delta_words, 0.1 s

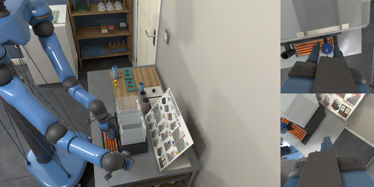R -26 994 537, 31 82 48, 84 0 -54, 0. L -130 1027 723, 31 95 -5, -15 0 -99, 44. Base. Camera 1194, 2 70 72, 100 -3 0

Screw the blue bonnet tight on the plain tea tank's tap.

R right 0 open 1 L right 0 ccw 21 B500500500
